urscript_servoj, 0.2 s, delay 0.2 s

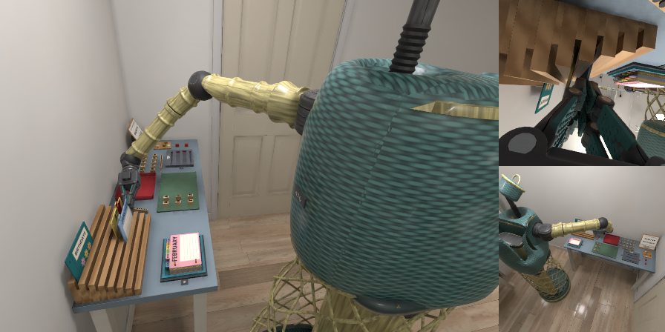R joints 91 56 34 68 10 -77 -131, 688 -472 907, -6 93 -37, -99 -2 11, 2. Torso joints 826. Base. Camera 441 429 1596, -23 -84 -50, -97 21 8
servoj([1.5835, 0.9791, 0.5958, 1.1860, 0.1787, -1.3465, -2.2926])
rq_move(249)
set_torso([0.826])
set_base([0.000, 0.000, 0.0000])

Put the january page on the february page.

servoj([1.7113, 1.0220, 0.5699, 1.2604, 0.1356, -1.3413, -2.2143])
rq_move(255)
set_base([0.000, 0.000, 0.0001])
